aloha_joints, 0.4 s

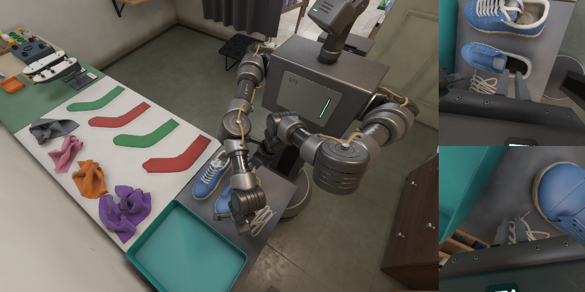R joints 87 -18 -110 41 -75 13 5, 583 48 43, 0 0 -100, -56 -83 0, 13. L joints 106 -5 -105 126 -67 -18 131, 383 -47 140, 27 -24 -93, -96 -7 -26, 14. Torso joints 720. Base. Camera 767 148 920, -41 -39 -83, -65 76 -4
[1.846, -0.093, -1.838, 2.193, -1.162, -0.314, 2.294, 0.13, 1.521, -0.310, -1.919, 0.707, -1.317, 0.219, 0.080, 0.12, 0.720, 0.000, 0.000, 0.000]

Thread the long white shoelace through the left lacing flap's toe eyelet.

[1.848, -0.092, -1.837, 2.193, -1.162, -0.312, 2.296, 0.13, 1.541, -0.253, -1.931, 0.843, -1.287, 0.210, 0.422, 0.09, 0.720, 0.000, 0.000, 0.000]
